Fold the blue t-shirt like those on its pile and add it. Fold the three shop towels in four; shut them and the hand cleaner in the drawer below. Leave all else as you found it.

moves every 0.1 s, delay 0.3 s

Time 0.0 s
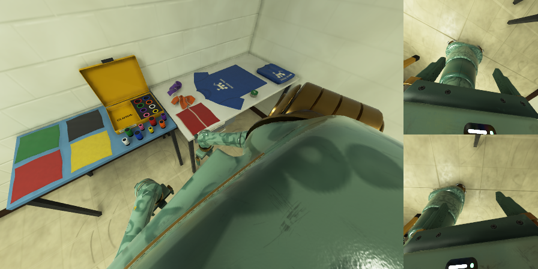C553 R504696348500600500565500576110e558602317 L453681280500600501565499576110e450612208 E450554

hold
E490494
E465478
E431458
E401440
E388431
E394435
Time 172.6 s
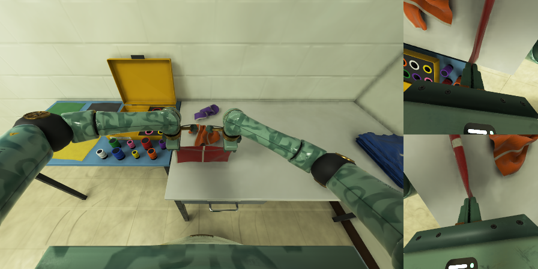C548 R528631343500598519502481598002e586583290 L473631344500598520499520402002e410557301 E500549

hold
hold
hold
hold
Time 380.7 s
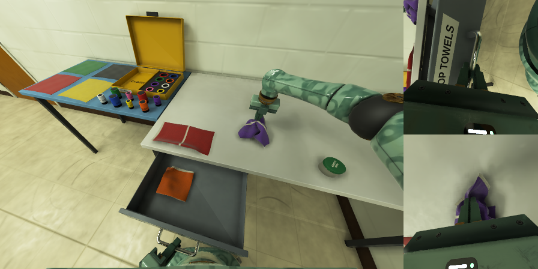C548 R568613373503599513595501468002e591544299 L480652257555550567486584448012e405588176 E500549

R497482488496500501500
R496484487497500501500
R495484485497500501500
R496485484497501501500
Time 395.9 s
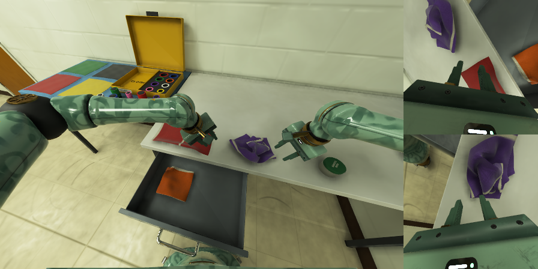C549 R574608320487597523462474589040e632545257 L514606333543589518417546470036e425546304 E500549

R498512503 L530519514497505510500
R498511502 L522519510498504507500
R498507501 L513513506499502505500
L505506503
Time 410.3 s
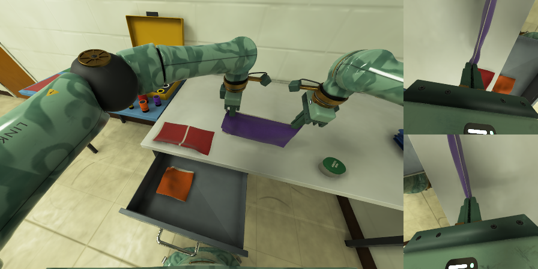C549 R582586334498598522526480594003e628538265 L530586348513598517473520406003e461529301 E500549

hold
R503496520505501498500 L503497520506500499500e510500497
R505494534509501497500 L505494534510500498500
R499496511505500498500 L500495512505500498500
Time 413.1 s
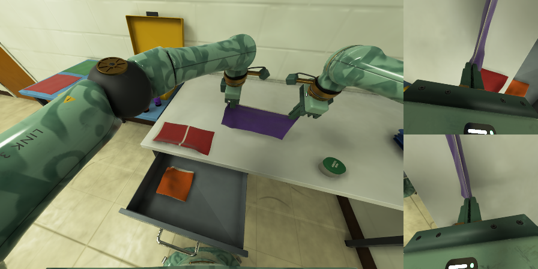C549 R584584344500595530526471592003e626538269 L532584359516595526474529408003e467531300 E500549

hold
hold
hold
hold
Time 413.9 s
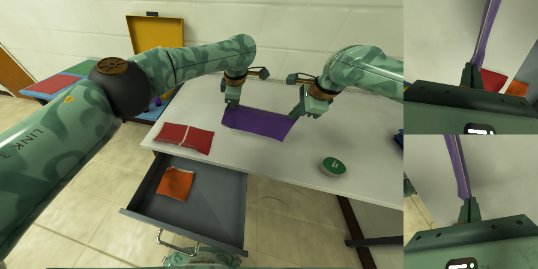C549 R584584344500595530526471592003e626538269 L532584359516595526474529408003e467531300 E500549

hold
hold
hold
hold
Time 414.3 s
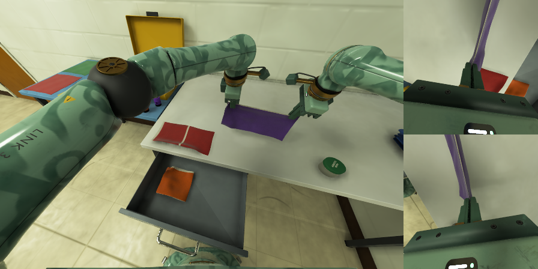C549 R584584344500595530526471592003e626538269 L532584359516595526474529408003e467531300 E500549

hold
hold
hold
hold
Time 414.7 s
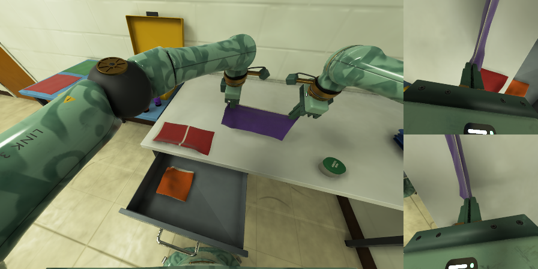C549 R584584344500595530526471592003e626538269 L532584359516595526474529408003e467531300 E500549

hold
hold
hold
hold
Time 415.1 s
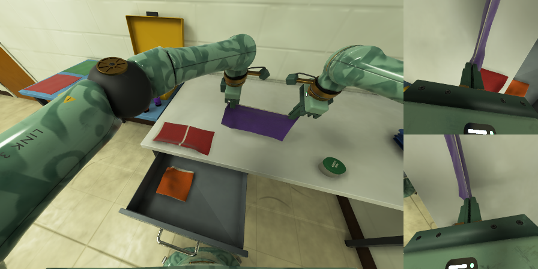C549 R584584344500595530526471592003e626538269 L532584359516595526474529408003e467531300 E500549

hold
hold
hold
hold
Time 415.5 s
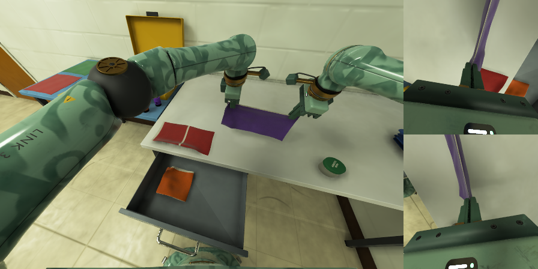C549 R584584344500595530526471592003e626538269 L532584359516595526474529408003e467531300 E500549

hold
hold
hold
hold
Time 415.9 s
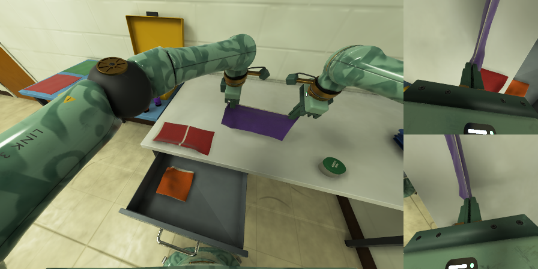C549 R584584344500595530526471592003e626538269 L532584359516595526474529408003e467531300 E500549

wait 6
R500504500 L500504499
R500509500 L500509500
R500515500 L500515500501500500500
R500518500501499499500 L500518500
R498518496502500499500 L498518496502500499500
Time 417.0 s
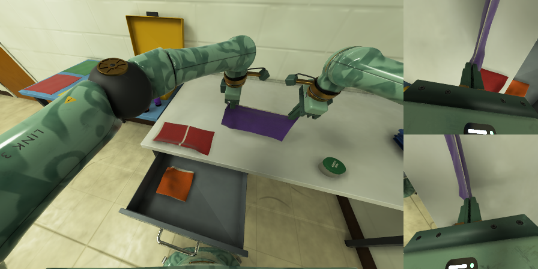C548 R584586345500595530526471592003e626538270 L532586359516595526474529408003e467532300 E500549

R497515491503500499500 L497516492503500499500e484499505
R496513487504500499500 L496514488504500499500
R496513485504500499500 L496513486504500499500
R496514485504500499500 L496513485504500499500
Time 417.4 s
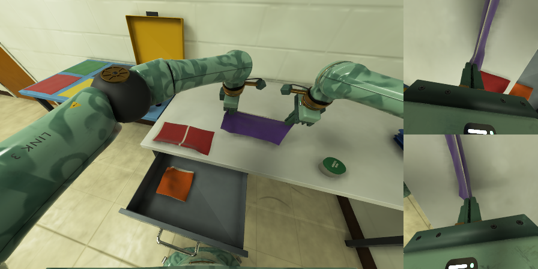C549 R583593343501595532526468591003e626541268 L532594358516594528474532409003e463534301 E500549

R496514485504500499500 L496513485504500499500
R496513485505500499500 L495513484504500499500
R496512485505500498500 L495513484504500499500
R495513485505500498500 L496513485505500498500
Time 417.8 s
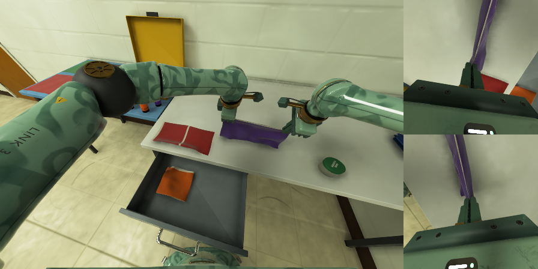C549 R581599338503592538525463589003e629544264 L530599352518592534475538411003e456533303 E500549

R495513485504500499500 L496513486505500498500
R496513485504500499500 L496512486505500499500
R497513485505500499500 L496513485504500499500
R496514486505500499500 L496513485504500499500
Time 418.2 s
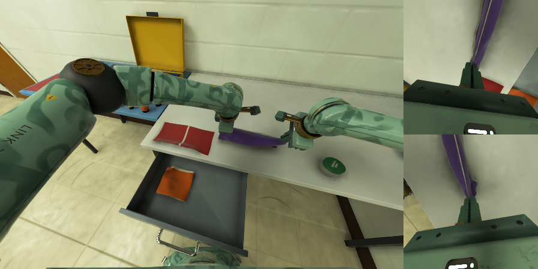C549 R580605332505590544524456586003e631546260 L529605346520589540476545414003e452532304 E500549

R496514486505500499500 L496514486505500499500
R496513486505500498500 L496513486505500499500e499500500
R496513485505500498500 L496514486505500499500
R496513486505500498500 L496513486505500499500
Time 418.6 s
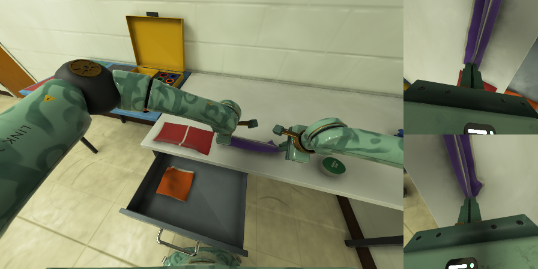C549 R578611326506586550524450583003e632549257 L527611340521586546476550417003e450533304 E500549

R496514486506500498500 L496514486506500498500
R496514486506500499500 L496514486506500498500
R496513486506500499500 L496513486506500499500
R497510488505500499500 L497510489505500499500
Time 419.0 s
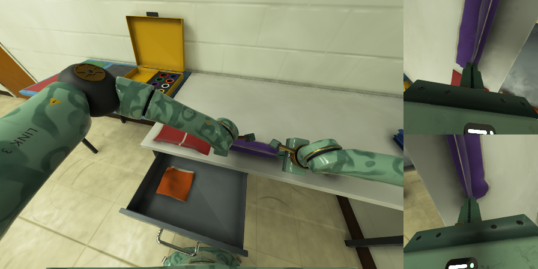C548 R576617320509582557522443579003e632552255 L525617335523582553478557421003e449535304 E500549

R498507491503500499500 L498508492504500499500
R499504495 L498504496
R499502499501500499500
R500500500 L500500499
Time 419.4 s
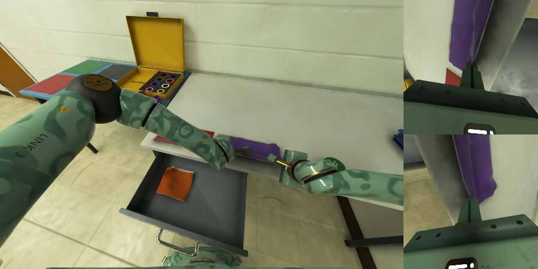C548 R575621316509578562521437575002e632555253 L524621330525578558479563425003e449539305 E500549

hold
R500499500500500500510 L500499500500500500510
R500498502 L500498502500500500509
R501496504500500500514 L500497504500500500513
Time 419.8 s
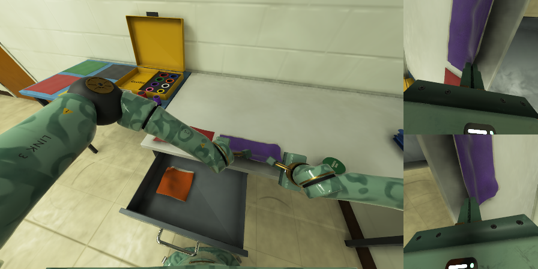C549 R575622315510577563521437575002e632555253 L524622330525577558479563425003e449540305 E500549

R501495504 L501496504
R501495504 L501495504
hold
hold
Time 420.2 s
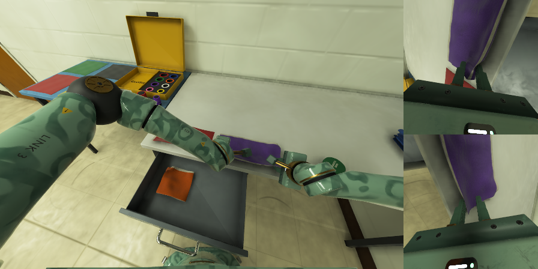C549 R575621317510577563521437575025e632555253 L524621331525577558479563425024e449539305 E500549

hold
R500495496497500501500 L499494497498500500500
R499490493494500502500 L498489494496500501503
R498485491490501504500 L496484491494499501500
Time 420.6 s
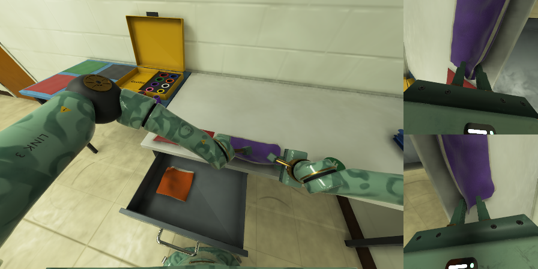C548 R576620317510577563521437575025e632555253 L524620332525577558479563425024e449539305 E500549

R498484491488502505508 L494483490491497501505
R498485495488505506500 L491485494490495500500
R498489500488508506507 L490489498489492500506
R498491503488510505500 L490492500489491500500
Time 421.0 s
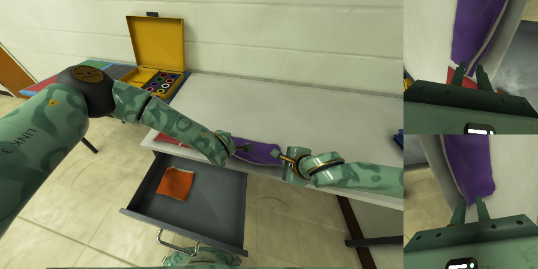C548 R575615314507585552525448582032e633551252 L523614329523582552479556420032e447533305 E500549

R498492503489510505506e497492513 L491491500489491499507
R498491503490510506500 L490491500489491499500
R498491503489509506506 L489491500489491500506
R498491503489509506500 L490491500489490500500
